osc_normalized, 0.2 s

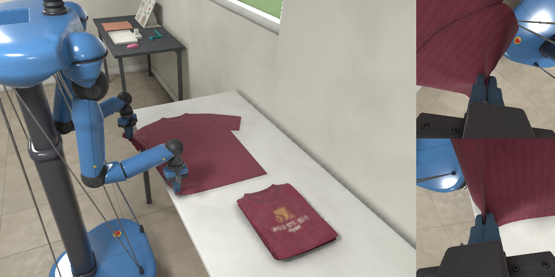R 349 -212 38, 0 0 -100, 100 0 0, 4. L 256 275 44, 0 0 -100, -84 -54 0, 6. Base. Camera 19 -1251 1050, 35 75 -56, 91 -41 2

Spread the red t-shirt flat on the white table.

[0.005, 0.000, 0.008, 0.000, 0.000, 0.000, 0.97, 0.018, -0.001, 0.024, -0.001, -0.010, -0.014, 0.84, 0.000, 0.000, 0.000]
